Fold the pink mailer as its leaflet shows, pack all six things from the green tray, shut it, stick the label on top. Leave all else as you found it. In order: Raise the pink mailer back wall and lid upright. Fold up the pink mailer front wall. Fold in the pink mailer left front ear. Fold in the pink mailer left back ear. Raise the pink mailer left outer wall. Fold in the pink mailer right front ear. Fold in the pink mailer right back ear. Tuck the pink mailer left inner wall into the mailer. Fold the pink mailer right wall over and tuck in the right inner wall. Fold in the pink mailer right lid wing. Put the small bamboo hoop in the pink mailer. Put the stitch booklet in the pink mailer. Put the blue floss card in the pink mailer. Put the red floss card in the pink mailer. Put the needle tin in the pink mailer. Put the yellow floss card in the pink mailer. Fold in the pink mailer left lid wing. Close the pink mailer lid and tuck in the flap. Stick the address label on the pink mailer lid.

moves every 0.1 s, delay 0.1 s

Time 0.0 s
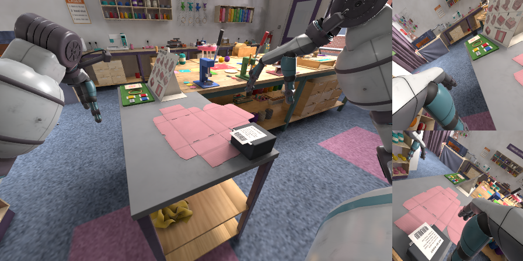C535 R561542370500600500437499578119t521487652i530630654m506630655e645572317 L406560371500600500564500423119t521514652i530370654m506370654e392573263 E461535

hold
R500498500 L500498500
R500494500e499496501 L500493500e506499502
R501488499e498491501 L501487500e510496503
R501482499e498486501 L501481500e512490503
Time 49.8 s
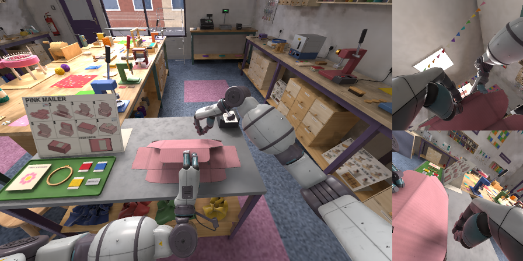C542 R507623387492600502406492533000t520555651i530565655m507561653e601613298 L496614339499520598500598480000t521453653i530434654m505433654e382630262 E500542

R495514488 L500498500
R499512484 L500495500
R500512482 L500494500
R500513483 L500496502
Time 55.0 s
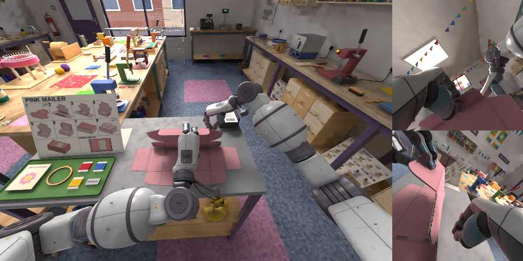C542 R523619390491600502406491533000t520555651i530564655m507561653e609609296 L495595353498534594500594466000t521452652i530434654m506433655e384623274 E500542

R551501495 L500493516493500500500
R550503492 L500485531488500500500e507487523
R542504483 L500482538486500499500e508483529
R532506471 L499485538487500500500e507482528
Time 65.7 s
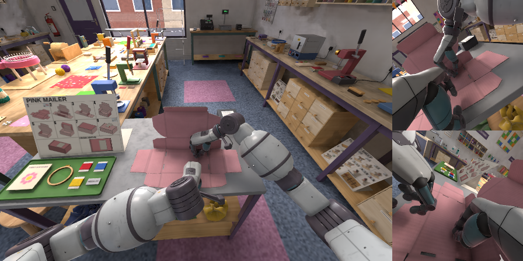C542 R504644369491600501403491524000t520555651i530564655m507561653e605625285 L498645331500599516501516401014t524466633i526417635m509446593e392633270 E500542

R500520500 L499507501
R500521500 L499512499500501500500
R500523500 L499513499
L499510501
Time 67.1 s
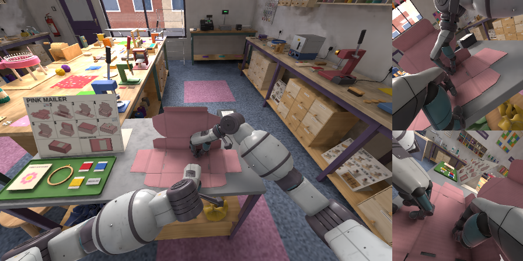C542 R503644369491600501403491524000t520555651i530564655m507561653e605625285 L498649332500599516500516401015t524467634i526417635m509446593e391633268 E500542

L499502512
L499503512
R499525500 L499503511t500495498e498497504
R499526500 Lt500494497
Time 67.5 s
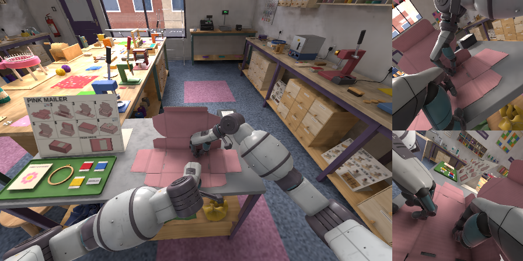C542 R504644370491600502403491524000t520555651i530564655m507561653e605625286 L498649333500599516499516401019t524471636i526417635m509446593e391633269 E500542

Lt501492496
Lt501491495
Lt501490495
L499503511t501489495
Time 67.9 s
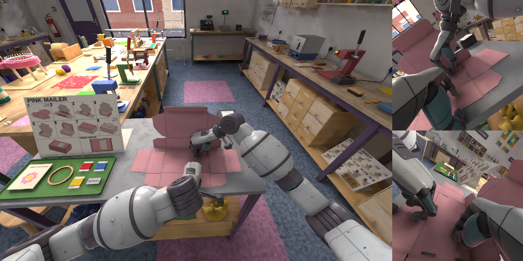C542 R504644370491600502403491524000t520555651i530564655m507561653e605625286 L498649333500599516500516401020t524472635i526417635m509446593e391632270 E500542

L499502512t501488495
L499499513t501487494
L499496513t501486494
L499493513
L499492513
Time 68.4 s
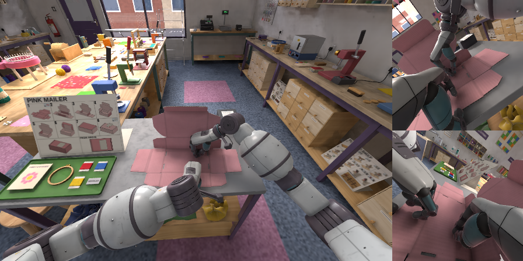C542 R504644370491600502403491524000t520555651i530564655m507561653e605625286 L498648334500599516499516401020t524472635i526417635m509446593e391632270 E500542

L499491513t501486495
L499491514
R500527498 L499491515
L499492516t501485495
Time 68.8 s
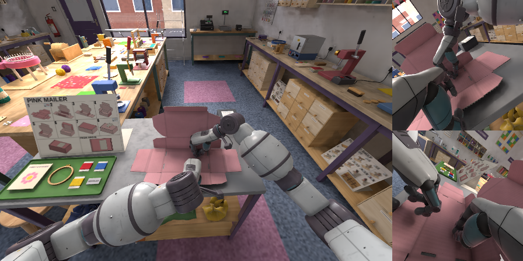C542 R504644370491600502403491524000t520555651i530564655m507561653e605625286 L498644335500599516500516401020t524472635i526417635m509446593e392632272 E500542

L499492517
L499494517t501485496e500494510
L499498515e499495508
hold
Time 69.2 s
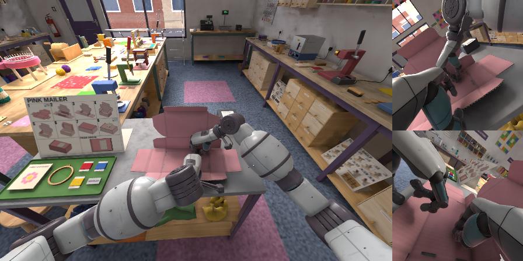C542 R504644370491600502403490524000t520555651i530564655m507561653e605625286 L498639337500599516500516401020t523472634i526417635m509446593e393630276 E500542

hold
hold
L496505501
L493506492
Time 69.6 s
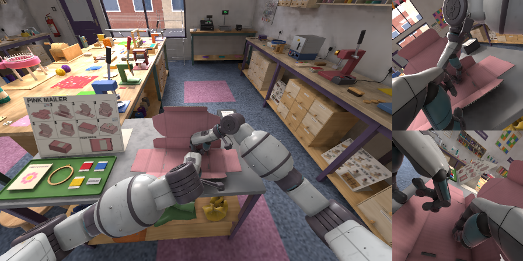C542 R504644370491600502403490524000t520555651i530564655m507561653e605625285 L498638337500599516500516401019t523471634i526417635m509446593e393630276 E500542

L488513488
L483519487t500503501
L478522494t499507502
R499526499 L477520502t499507501e472490482
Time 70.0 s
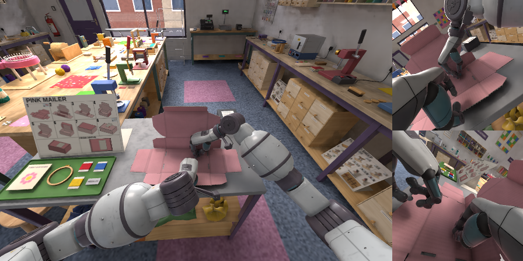C542 R503644369491600502403491524000t520555651i530564655m507561653e605625285 L494642331500599516500516401007t525459632i526417635m509446593e388630269 E500542

L479512512500500499500
L481502520502500499500t500502500
R500526498 L480489523504500500500
R500526498 L475479524506500500500
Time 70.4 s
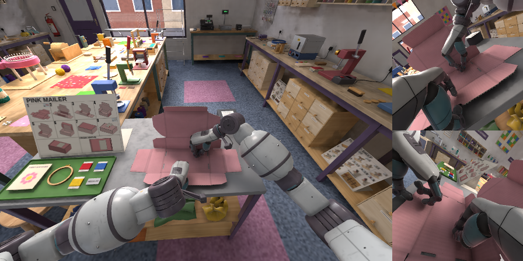C542 R503644370491600502403491524000t520555651i530564655m507561653e604625285 L485647334500598517500517402015t526466633i526417635m509446593e378626264 E500542

L474476527508500500500t496498499
L475480530508500500500t494497498e478479501
L479485533508500500500t493496497
L482490537508500500500t493494496
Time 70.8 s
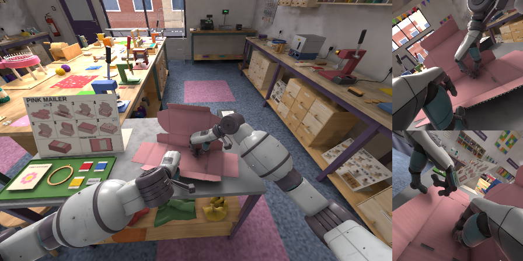C542 R503644370490599502404489525000t520556651i529565655m507561653e604625285 L477638343500596527500527404018t528470635i526417635m509446593e371620264 E500542

L488500538508500500500t492493496
R504527497 L492509538509500500500e497498499
L498514531507501500500t498495498
L500515524505501500500t500495499
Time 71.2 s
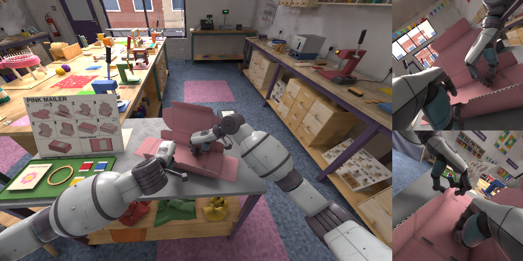C542 R503644370489599502404489525000t520556651i529565655m507561653e605625284 L472636357500593538500538407015t520467632i526417635m509446593e368617264 E500542

L502512514503500500500t501496500
L501507507t502497501
Lt503499501
Lt503500502
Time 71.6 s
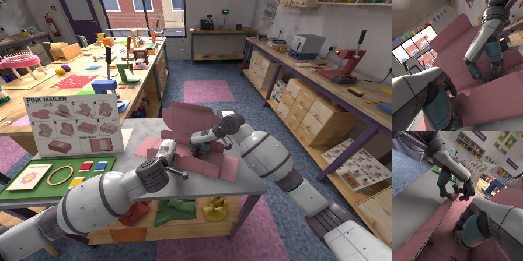C542 R503644370489599502404489525000t520556651i529565655m507561653e605625284 L472639363500591542500542409011t520463631i526417635m509446593e369618264 E500542

Lt503501502
hold
Lt503502502
Lt503503502
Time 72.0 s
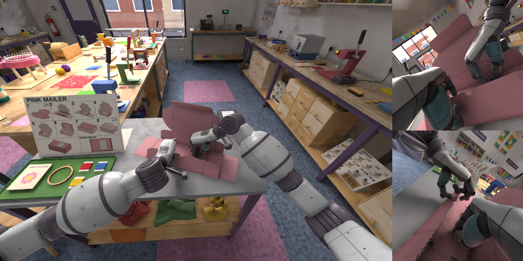C542 R503644370489599502404489525000t520556651i529565655m507561653e605625284 L471639363500591542500542409011t523463632i526417635m509446593e369618264 E500542

L503501507
L505499514t502503502
L507500518
L507504519
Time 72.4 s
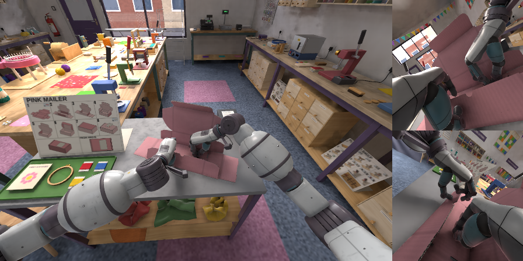C542 R503644370489599502404489525000t520556651i529565655m507561653e605625285 L472638365500591542500542409015t524467634i526417635m509446593e370618265 E500542

L506508517t501499500
L505510516e507502507
L504511514t502498500
R503528497 L503510512
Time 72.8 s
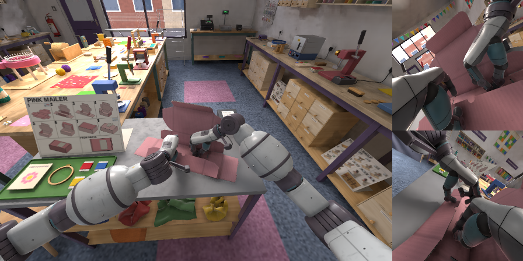C542 R503644371489599502404489525000t520556651i529565655m507561653e605625285 L474639370500591542499542409017t523468633i526417635m509446593e373619269 E500542

hold
R503529497 Lt503497501
Lt503497501
Lt503496501
hold
L498503503500500500500t503496501
